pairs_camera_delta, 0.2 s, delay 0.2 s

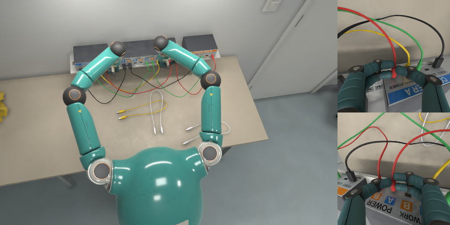R 8 -272 1436, 20 24 95, -95 29 12, 3, tips 0 -12 130, 12 7 130, -12 10 131. L -335 -226 1375, -44 28 85, -89 -1 -45, 3, tips 0 11 130, 12 -7 130, -12 -10 131. Base. Camera 1347, 10 -45 -89

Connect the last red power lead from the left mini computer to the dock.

R: position x=-1 y=-5 z=+2 rotation rx=+0.3 ry=+0.0 rz=+0.0 grip=-3 thumb thumb_x=+0 thumb_y=+25 thumb_z=-22 index index_x=+0 index_y=-19 index_z=-14 middle middle_x=+0 middle_y=-24 middle_z=-17 | L: position x=-1 y=-5 z=+2 rotation rx=+0.2 ry=+0.0 rz=+0.1 grip=-3 thumb thumb_x=+0 thumb_y=-25 thumb_z=-22 index index_x=+0 index_y=+18 index_z=-14 middle middle_x=+0 middle_y=+23 middle_z=-16 | base forward=+0 left=+0 turn_left=+0.0
